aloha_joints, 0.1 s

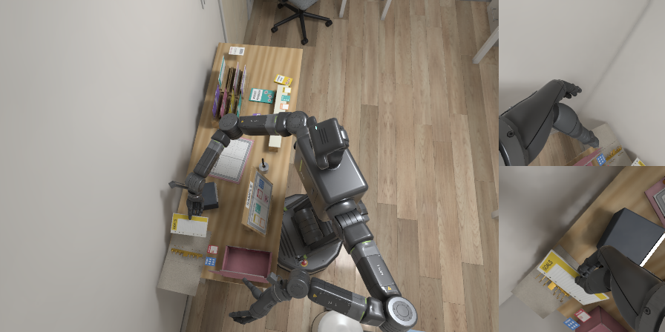R joints 64 34 -74 79 69 -64 154, 589 -124 120, 42 73 -54, -9 -56 -82, 0, tips 16 41 124, 21 53 126, 4 52 125, -12 51 122, -27 48 108. L joints 0 105 17 129 62 -52 129, 464 324 465, 62 -53 -58, -64 -77 2, 96, tips 15 12 123, 21 -106 124, 4 -106 125, -13 -107 122, -28 -104 102. Torso joints 375. Base. Camera 385 420 1705, -8 -40 -91, -94 33 -6
[-0.004, 1.833, 0.290, 2.244, 1.075, -0.912, 2.246, 1.00, 0.015, 0.012, 0.123, 0.021, -0.106, 0.124, 0.004, -0.106, 0.125, -0.013, -0.107, 0.122, -0.028, -0.104, 0.102, 1.119, 0.597, -1.300, 1.373, 1.197, -1.117, 2.688, 0.00, 0.016, 0.041, 0.124, 0.021, 0.053, 0.126, 0.004, 0.052, 0.125, -0.012, 0.051, 0.122, -0.027, 0.048, 0.108, 0.375, 0.000, 0.000, 0.000]

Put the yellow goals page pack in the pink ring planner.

[-0.003, 1.832, 0.289, 2.244, 1.075, -0.911, 2.245, 1.00, 0.015, 0.012, 0.123, 0.021, -0.106, 0.124, 0.004, -0.106, 0.125, -0.013, -0.107, 0.122, -0.028, -0.104, 0.102, 1.100, 0.445, -1.299, 1.186, 1.168, -1.071, 2.708, 0.00, 0.019, 0.077, 0.103, 0.018, 0.025, 0.111, 0.005, 0.044, 0.120, -0.012, 0.048, 0.121, -0.028, 0.048, 0.109, 0.375, 0.000, 0.000, 0.000]
